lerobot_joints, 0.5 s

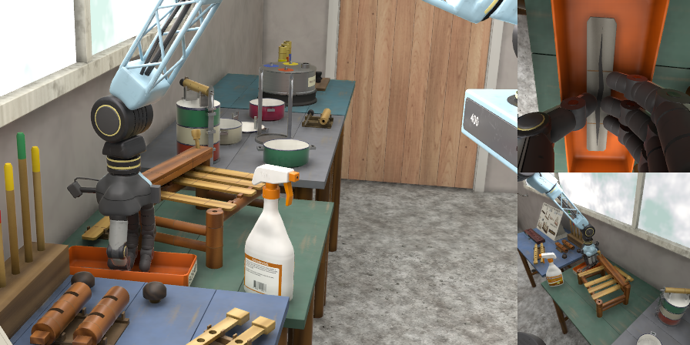R joints 0 62 -18 89 29 34 70, 769 -162 31, 0 0 -100, -23 -97 0, 3, tips 0 -20 175, 30 11 178, 0 6 174, -30 11 179. Torso joints 469. Camera 698 1229 654, -12 -94 -31, -99 11 3
{"j1.pos": 0.3, "j2.pos": 61.9, "j3.pos": -18.2, "j4.pos": 89.0, "j5.pos": 29.1, "j6.pos": 34.0, "j7.pos": 69.6, "grip.pos": 2, "thumb_x.pos": 0.0, "thumb_y.pos": -20.4, "thumb_z.pos": 174.9, "index_x.pos": 30.3, "index_y.pos": 11.3, "index_z.pos": 178.0, "middle_x.pos": 0.0, "middle_y.pos": 6.3, "middle_z.pos": 174.1, "ring_x.pos": -30.3, "ring_y.pos": 10.8, "ring_z.pos": 178.5, "t1.pos": 469.2}

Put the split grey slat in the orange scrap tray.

{"j1.pos": 0.3, "j2.pos": 61.8, "j3.pos": -18.1, "j4.pos": 89.2, "j5.pos": 29.2, "j6.pos": 33.8, "j7.pos": 69.5, "grip.pos": 9, "thumb_x.pos": 0.0, "thumb_y.pos": -21.1, "thumb_z.pos": 175.8, "index_x.pos": 30.3, "index_y.pos": 19.6, "index_z.pos": 178.0, "middle_x.pos": 0.0, "middle_y.pos": 19.4, "middle_z.pos": 178.3, "ring_x.pos": -30.3, "ring_y.pos": 19.2, "ring_z.pos": 178.5, "t1.pos": 469.1}
